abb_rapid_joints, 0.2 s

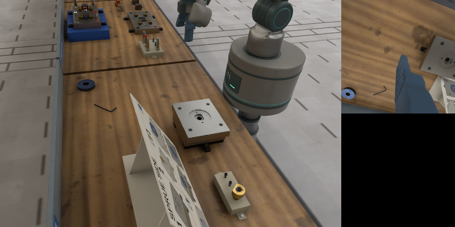R joints -8 6 123 0 52 8, 427 52 1139, 0 0 -100, 0 100 0, 90. Torso joints 263. Base. Camera 802 990 1584, -25 -73 -63, -96 29 4
MoveAbsJ [-7.9,5.5,122.8,-0.1,51.7,7.9], vmax, fine, tool0;
g_MoveTo 90.0;
Set_torso [263.2];
Set_base [0.0,0.0,0.0];

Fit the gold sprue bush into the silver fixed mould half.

MoveAbsJ [-8.1,5.3,123.0,-0.1,51.7,8.2], vmax, fine, tool0;
Set_base [7.7,-11.7,1.4];
